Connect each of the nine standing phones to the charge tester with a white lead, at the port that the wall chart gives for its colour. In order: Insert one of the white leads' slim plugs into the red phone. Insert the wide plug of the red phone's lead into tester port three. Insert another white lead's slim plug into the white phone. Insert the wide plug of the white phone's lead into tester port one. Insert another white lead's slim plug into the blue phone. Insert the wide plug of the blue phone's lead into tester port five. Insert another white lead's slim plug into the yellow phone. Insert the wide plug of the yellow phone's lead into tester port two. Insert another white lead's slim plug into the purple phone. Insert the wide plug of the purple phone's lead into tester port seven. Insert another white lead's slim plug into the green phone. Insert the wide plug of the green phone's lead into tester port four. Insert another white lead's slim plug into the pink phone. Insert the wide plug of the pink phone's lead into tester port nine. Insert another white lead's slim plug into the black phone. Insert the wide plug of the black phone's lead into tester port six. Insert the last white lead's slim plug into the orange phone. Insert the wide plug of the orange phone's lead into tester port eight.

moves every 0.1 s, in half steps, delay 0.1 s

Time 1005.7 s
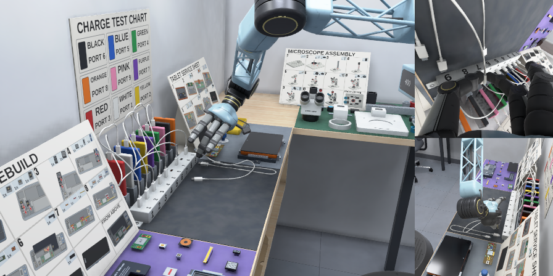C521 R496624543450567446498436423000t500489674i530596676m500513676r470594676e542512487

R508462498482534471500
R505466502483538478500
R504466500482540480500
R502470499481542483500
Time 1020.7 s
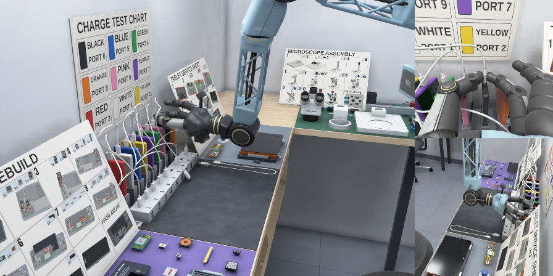C521 R463601553405497533532504595000t500490674i530569678m500513676r470569678e545494496

R498494501
hold
R498504501
R500506500
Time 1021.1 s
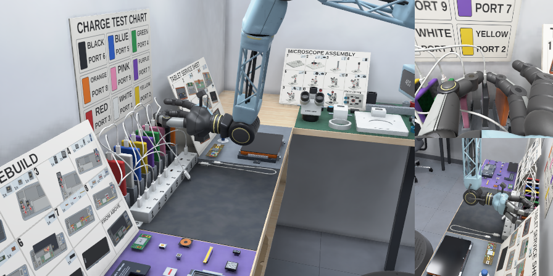C521 R463600553405498533532504595000t500490674i530569678m500513676r470569678e545493496

R500506500e498508492
R500506500
R500508500
hold
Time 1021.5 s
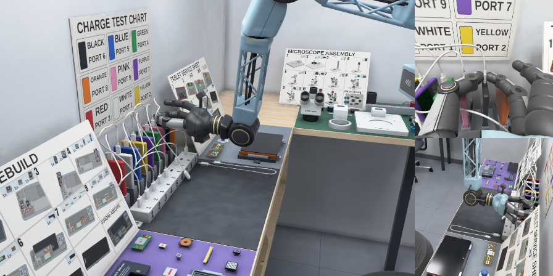C521 R463601553405497533532504595000t500490674i530569678m500513676r470569678e545494495

hold
R501508497
hold
hold
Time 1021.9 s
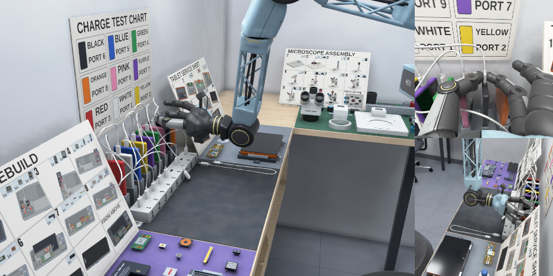C521 R463601553406497533532504594000t500490674i530569678m500513676r470569678e545495495

hold
R502502499
R502494499
R500488500
R498484501
